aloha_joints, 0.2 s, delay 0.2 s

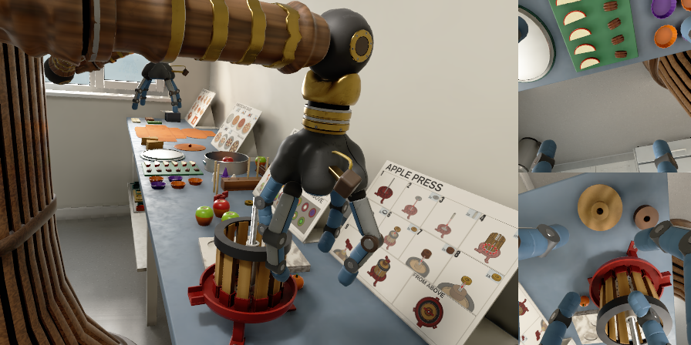R joints 80 84 -91 105 84 -90 -109, 591 -527 230, -1 1 -100, -70 71 1, 99, tips 0 -63 179, 56 0 179, 0 55 179, -57 0 179. L joints -49 -67 103 139 83 -115 138, 216 600 287, 0 0 -100, 71 -71 0, 195, tips 0 110 179, 110 0 179, 0 -110 179, -110 0 179. Torso joints 447. Base. Camera 451 -978 479, 13 95 -28, 99 -11 9
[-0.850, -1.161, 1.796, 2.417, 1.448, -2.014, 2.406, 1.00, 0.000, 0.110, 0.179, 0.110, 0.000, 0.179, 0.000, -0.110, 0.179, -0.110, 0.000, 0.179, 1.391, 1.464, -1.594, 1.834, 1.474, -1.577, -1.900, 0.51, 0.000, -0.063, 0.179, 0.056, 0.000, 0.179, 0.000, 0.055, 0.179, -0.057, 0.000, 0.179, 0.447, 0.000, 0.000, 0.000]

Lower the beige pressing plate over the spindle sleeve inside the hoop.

[-0.850, -1.162, 1.797, 2.417, 1.450, -2.014, 2.406, 1.00, 0.000, 0.110, 0.179, 0.110, 0.000, 0.179, 0.000, -0.110, 0.179, -0.110, 0.000, 0.179, 1.390, 1.375, -1.687, 1.737, 1.357, -1.485, -1.910, 0.35, 0.000, -0.044, 0.179, 0.044, 0.000, 0.179, 0.000, 0.043, 0.179, -0.039, 0.000, 0.179, 0.447, 0.000, 0.000, 0.000]
